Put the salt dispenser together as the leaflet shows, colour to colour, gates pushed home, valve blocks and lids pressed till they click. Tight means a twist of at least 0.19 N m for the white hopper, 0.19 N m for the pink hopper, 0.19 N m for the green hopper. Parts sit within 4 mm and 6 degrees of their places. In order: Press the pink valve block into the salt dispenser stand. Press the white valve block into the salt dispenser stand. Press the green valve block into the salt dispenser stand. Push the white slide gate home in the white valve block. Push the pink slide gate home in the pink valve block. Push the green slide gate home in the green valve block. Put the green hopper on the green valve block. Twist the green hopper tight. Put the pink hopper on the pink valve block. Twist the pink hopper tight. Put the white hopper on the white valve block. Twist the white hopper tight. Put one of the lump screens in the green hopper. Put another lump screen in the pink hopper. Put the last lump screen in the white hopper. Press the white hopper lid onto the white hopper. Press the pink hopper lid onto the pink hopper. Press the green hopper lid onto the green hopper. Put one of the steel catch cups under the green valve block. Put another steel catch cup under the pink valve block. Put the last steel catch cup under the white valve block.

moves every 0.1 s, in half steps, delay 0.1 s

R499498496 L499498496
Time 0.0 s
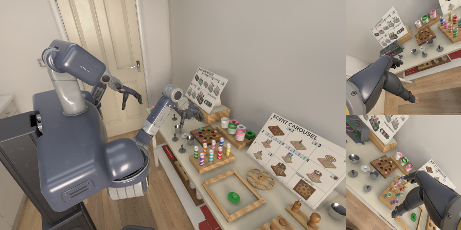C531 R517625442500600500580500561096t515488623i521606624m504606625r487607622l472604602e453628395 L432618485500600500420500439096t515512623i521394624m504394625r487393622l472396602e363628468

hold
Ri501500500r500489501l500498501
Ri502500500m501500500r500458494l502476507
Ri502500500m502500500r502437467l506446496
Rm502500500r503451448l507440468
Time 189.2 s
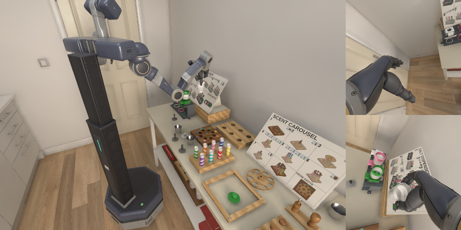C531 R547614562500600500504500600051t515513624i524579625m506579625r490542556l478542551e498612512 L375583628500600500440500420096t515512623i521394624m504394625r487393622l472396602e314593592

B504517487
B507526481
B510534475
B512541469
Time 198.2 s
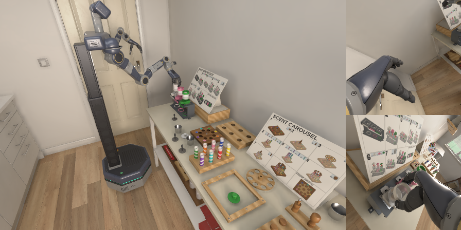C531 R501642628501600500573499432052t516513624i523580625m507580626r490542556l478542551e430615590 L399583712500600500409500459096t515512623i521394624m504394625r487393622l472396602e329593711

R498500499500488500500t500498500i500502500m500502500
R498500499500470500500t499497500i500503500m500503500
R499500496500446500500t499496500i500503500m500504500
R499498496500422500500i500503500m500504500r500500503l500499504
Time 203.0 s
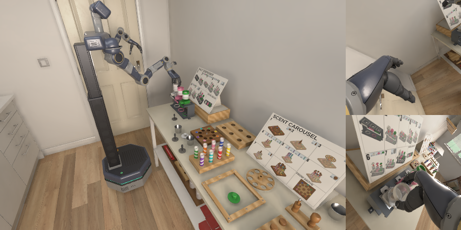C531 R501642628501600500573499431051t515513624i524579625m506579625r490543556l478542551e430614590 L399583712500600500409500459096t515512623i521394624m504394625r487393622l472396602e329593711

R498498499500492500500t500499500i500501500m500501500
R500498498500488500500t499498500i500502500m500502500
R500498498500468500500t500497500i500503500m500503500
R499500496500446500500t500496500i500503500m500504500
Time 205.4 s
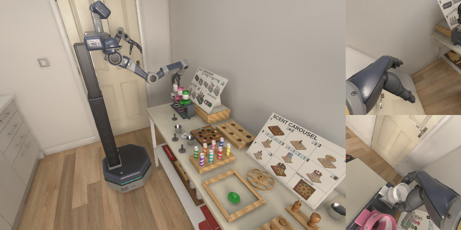C531 R500642628501600500447500585063t515508624i524585625m506586626r490540566l479539560e452605572 L399583712500600500409500459096t515512623i521394624m504394625r487393622l472396602e329593711

R500498498500508500500t500505500i500495500m501495500
R499500496500508500500t500505500i500495500m500495500
R499500496502508500500t500504500i500495500m500494500
R499498496502510500500t500499500i500499500m500494500
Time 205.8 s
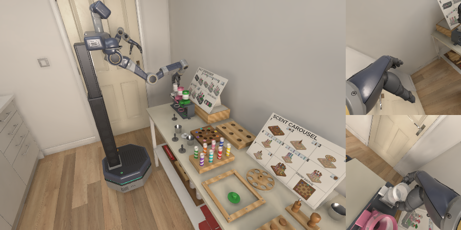C531 R501642628501600500452500588054t515511624i524580626m506580626r490540566l479539560e451606571 L399583712500600500409500459096t515512623i521394624m504394625r487393622l472396602e329593711

R499498496500516500500t500503500i500499500m500498499
R499500496500534500500t501513499i499495499m500495498r500500498l500500498
R499500496500554500500t502521497i499491499m499491497r500500497l501500497
R497500497500576500500t503522497i499489499m499490498r500500497
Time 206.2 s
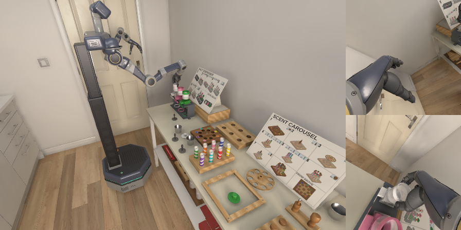C531 R501642628501600500476500597051t514513624i524580625m506579625r490540564l479539558e446613569 L399583712500600500409500459096t515512623i521394624m504394625r487393622l472396602e329593711

R498500499502592500500t503523496i499488498m500488497r500500497l501501497
R498500499502600500500i499487498r500500497
R498500499500600500500r500500497l500500498
R498500499500600500500r500500497l500500498
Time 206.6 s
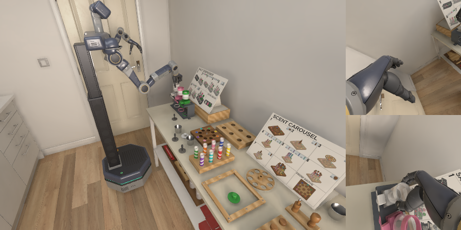C531 R501642628501600500547500588051t514514624i524579625m507579625r490540561l479540555e432624567 L399583712500600500409500459096t515512623i521394624m504394625r487393622l472396602e329593711

R498500499502602500500
R498500499502602500500r500501497l500501498
R498500499500600500500
R498500499500600500500
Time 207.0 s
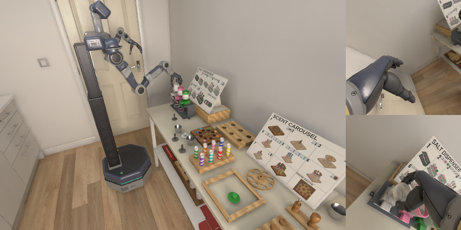C531 R501642628501600501595499530050t514514624i524579625m507579625r490541557l479541552e424626571 L399583712500600500409500459096t515512623i521394624m504394625r487393622l472396602e329593711

R498500499500600500500r499501499l500501499
R498498499500602500500
R498498499500600500500
R498498499498584500500t503522496r500502499
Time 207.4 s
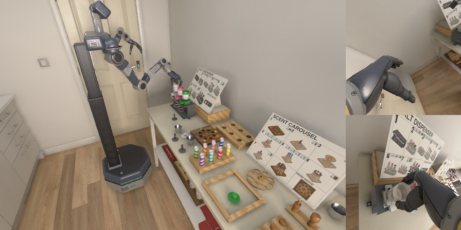C531 R501642628501600501589500455051t514514624i524579625m507579625r490541557l478541551e427620584 L399583712500600500409500459096t515512623i521394624m504394625r487393622l472396602e329593711

R498498499498564500500
R498498499500536500500
hold
hold
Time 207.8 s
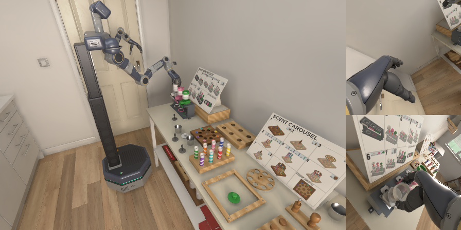C531 R501642628501600501572500430051t515514624i524579625m507579625r490543556l478542551e430615590 L399583712500600500409500459096t515512623i521394624m504394625r487393622l472396602e329593711

hold
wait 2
R500498498500498500500t502511499i499494500m500494499
R500498498500494500500t500499500i500499500m500499500
R498498499500492500500t500499500i500501500m500501500
